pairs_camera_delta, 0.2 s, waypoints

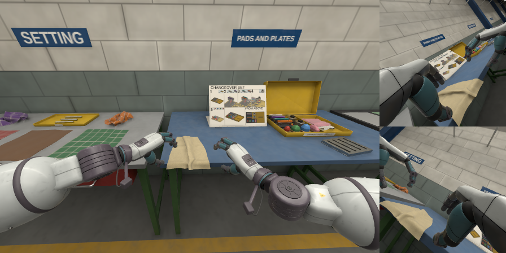R 136 132 550, -31 23 92, -27 -95 14, 68, tips 21 14 153, 29 102 155, 6 102 154. L -97 114 551, 37 46 80, -52 82 -23, 69, tips 21 -13 153, 30 -103 155, 6 -102 155. Base. Camera 1300, 0 -88 -48

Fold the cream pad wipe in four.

R: position x=-6 y=+7 z=+1 rotation rx=+3.0 ry=-0.7 rz=+1.3 grip=+1 thumb thumb_x=+0 thumb_y=+0 thumb_z=+0 index index_x=+0 index_y=+0 index_z=+0 middle middle_x=+0 middle_y=+0 middle_z=+0 | L: position x=-8 y=+5 z=+0 rotation rx=+4.0 ry=-2.3 rz=-5.2 thumb thumb_x=+0 thumb_y=+0 thumb_z=+0 index index_x=+0 index_y=+0 index_z=-1 middle middle_x=+0 middle_y=+0 middle_z=+0 | base forward=+0 left=+0 turn_left=+0.0
